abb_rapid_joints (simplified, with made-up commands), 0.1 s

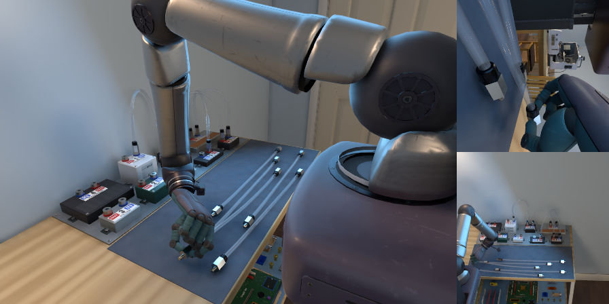R joints 1 74 -17 87 41 89 124, 376 42 33, -7 75 -65, -99 2 14, 5, tips 18 32 106, 18 61 108, 7 44 66, -9 40 58, -21 40 53. Torso joints 754. Base. Camera 81 360 451, 46 -79 -40, -87 -49 -3
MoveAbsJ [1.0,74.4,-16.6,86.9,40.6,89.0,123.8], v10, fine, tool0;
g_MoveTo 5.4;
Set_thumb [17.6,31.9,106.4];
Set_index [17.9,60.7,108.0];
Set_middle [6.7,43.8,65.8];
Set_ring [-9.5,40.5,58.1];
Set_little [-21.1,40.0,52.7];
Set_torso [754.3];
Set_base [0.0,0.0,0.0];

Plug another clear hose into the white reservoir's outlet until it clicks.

MoveAbsJ [1.0,74.3,-16.7,86.9,40.5,89.1,123.9], v20, fine, tool0;
g_MoveTo 0.0;
Set_thumb [18.5,43.5,100.5];
Set_index [20.5,48.0,100.9];
Set_middle [6.7,44.8,63.4];
Set_ring [-10.5,41.7,56.7];
Set_little [-21.0,40.8,51.6];
Set_base [0.0,-0.2,0.0];
